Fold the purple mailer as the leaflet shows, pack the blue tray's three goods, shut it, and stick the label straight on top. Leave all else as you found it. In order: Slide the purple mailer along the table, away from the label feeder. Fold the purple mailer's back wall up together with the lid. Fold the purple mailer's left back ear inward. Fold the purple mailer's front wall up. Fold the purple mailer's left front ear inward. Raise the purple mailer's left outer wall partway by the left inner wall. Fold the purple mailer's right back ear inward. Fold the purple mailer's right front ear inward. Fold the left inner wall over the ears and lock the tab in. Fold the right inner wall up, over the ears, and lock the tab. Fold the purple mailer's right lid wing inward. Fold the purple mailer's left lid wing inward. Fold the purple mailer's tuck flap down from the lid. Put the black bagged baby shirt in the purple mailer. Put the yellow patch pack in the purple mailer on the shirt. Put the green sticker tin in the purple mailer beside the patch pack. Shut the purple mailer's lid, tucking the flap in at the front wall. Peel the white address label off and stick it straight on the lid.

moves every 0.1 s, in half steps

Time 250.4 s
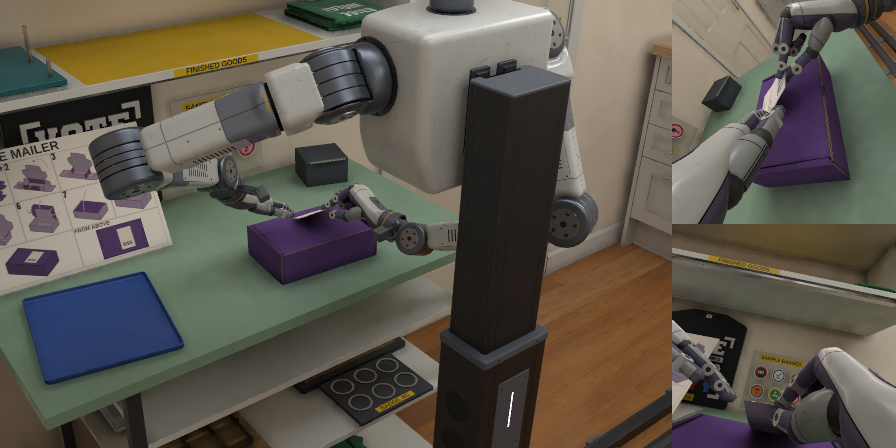C528 R495704653417542537482417553000t515540624i517551626m506544566r490542559l479541553e611677594 L462711632502600502446503416030t556396574i527357597m504347602r483357600l460379588e419627541

R508530488e506504514 L580538573
R507530490e504506517 L568540562
R504530493e499504513 L543542536
R503528494e495504509 L516544512
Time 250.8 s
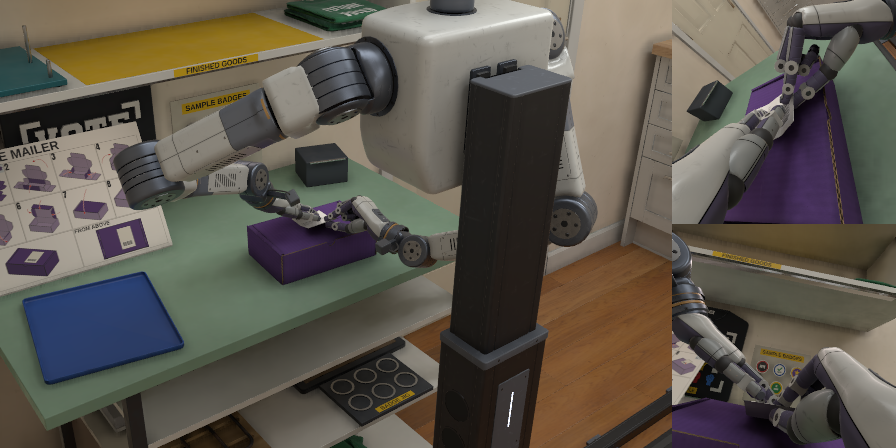C528 R497710651417542537482417553000t515540624i517551626m506544566r490542559l479541553e611678597 L473720643502600502446503416030t556396574i527357597m504347602r483357600l460379588e424639555

R501518496e496502504 L500544494
Re499502501 L494542489r499499498
Rt502506498m500500501l500500501 L495536487m500502503r499499499
R499500501500498500500t502507497i500495498 L497528492i501501502m500504505r499504504
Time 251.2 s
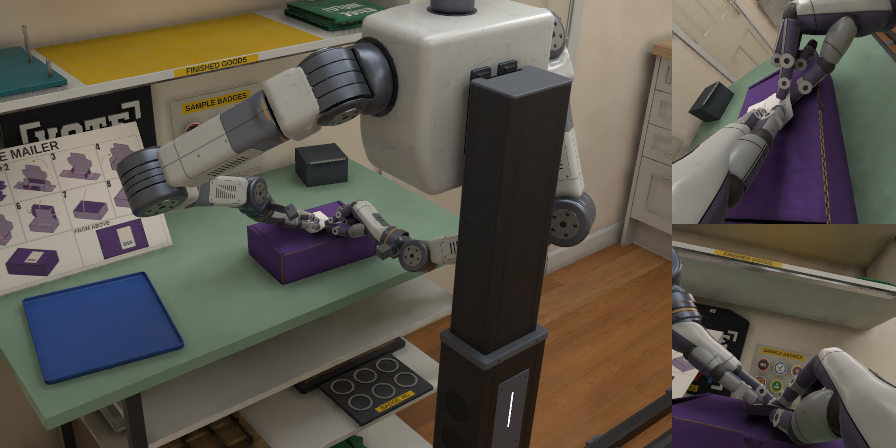C528 R497712650417542537482417553000t515540624i517551626m506544566r490542559l478540554e611678597 L473724643503600507446508416034t555396574i526354593m504341595r482352594l460379588e425641554

R499500501t503509497i501494498m500500499r500501499l500500499 Li501501502r500504504
Rt502510496i501493498m500501498r500501498l500501498 Li501502503m500506508r499503503
Rt503512496m500500497 Li501504505r499503503
Rt501506498i500497499m500500499l501500500 Li501505506m500507509
